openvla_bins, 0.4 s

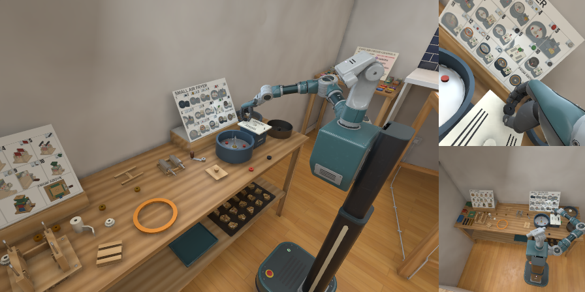R 169 -175 1476, -5 83 56, -82 -36 45, 23, tips 15 26 125, 24 65 125, 6 64 126, -10 40 66, -22 39 60. Base. Camera 815, 5 -83 -55

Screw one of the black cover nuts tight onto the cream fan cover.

128 128 127 125 159 149 12 130 147 122 127 124 126 127 119 125 128 128 126 129 128 126 128 128 128
